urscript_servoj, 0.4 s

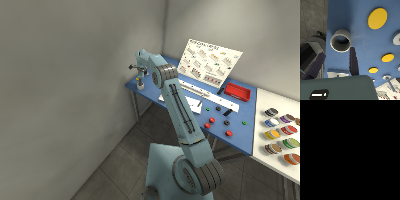R joints -28 59 2 50 -20 80 92, 660 353 81, 0 10 -100, 100 6 0, 66. Torso joints 507. Camera 14 195 638, 61 8 -79, 13 -99 0
servoj([-0.4909, 1.0346, 0.0430, 0.8752, -0.3440, 1.4043, 1.6046])
rq_move(22)
set_torso([0.507])

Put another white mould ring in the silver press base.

servoj([-0.4976, 1.0588, 0.0400, 0.8389, -0.3395, 1.4062, 1.6202])
